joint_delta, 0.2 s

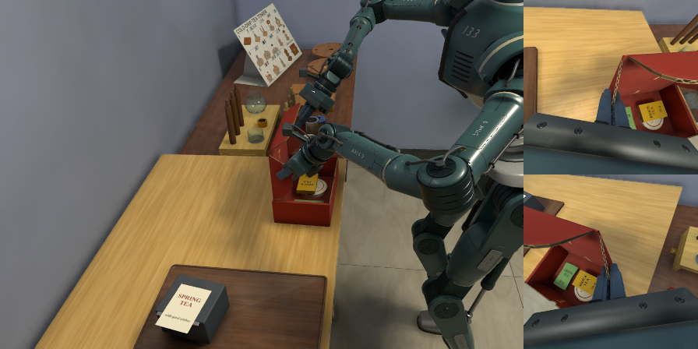R joints 84 43 -104 110 38 -44 62, 536 -88 175, 62 36 -70, 50 -87 0, 2. L joints 67 52 -82 107 46 -45 40, 559 162 173, 63 -33 -70, -46 -89 0, 2. Torso joints 458. Base. Camera 432 1156 878, 15 -81 -57, -99 -11 -10

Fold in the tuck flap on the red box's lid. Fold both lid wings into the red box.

R464442535507429342660501 L475446523523378358695501
